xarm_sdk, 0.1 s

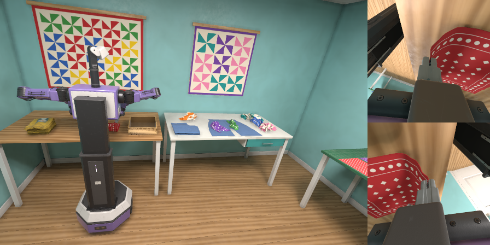R 271 -95 132, -30 37 -88, -95 -17 25, 2. L 280 243 133, -28 -38 -88, 96 -12 -25, 2. Base. Camera -1434 -418 881, 90 -19 -39, -17 -98 9
right.set_servo_cartesian([271.0, -95.3, 132.0, 164.1, 23.9, -86.8])
right.set_gripper_position(16)
left.set_servo_cartesian([279.6, 242.8, 132.7, -163.9, 23.6, 89.6])
left.set_gripper_position(16)
base.move(0.0, 0.0, 0.0)

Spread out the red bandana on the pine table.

right.set_servo_cartesian([285.4, -95.0, 129.9, 163.8, 23.5, -87.4])
right.set_gripper_position(0)
left.set_servo_cartesian([294.3, 244.0, 130.6, -163.9, 23.6, 90.1])
left.set_gripper_position(0)
base.move(-0.2, 0.0, 0.0)
